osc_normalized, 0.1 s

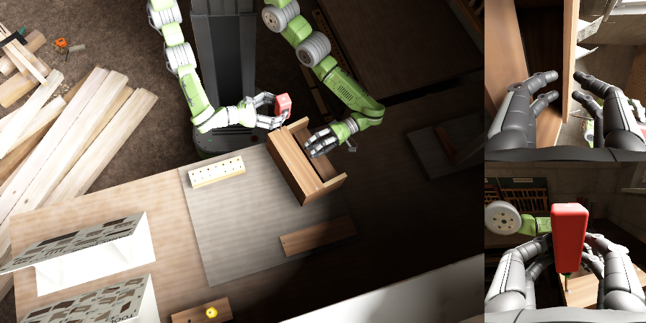R 455 194 1118, -19 97 -14, 98 20 2, 35, tips 19 -22 144, 18 29 147, -18 28 147, -18 -22 144. L 539 308 964, 43 -87 -24, 11 -22 97, 23, tips 18 19 147, 18 -19 146, -18 -19 147, -18 19 146. Base. Camera 1091 74 2208, -38 -1 -92, 2 100 -2

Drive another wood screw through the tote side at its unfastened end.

[0.000, 0.000, 0.000, 0.000, 0.000, 0.000, 0.69, 0.000, 0.000, 0.000, 0.000, 0.000, 0.000, 0.000, 0.000, 0.000, 0.000, 0.000, 0.000, 0.000, 0.000, 0.000, 0.000, 0.000, 0.000, 0.64, 0.000, 0.000, 0.000, 0.000, 0.000, 0.000, 0.000, 0.000, 0.000, 0.000, 0.000, 0.000, 0.000, 0.000, 0.000]
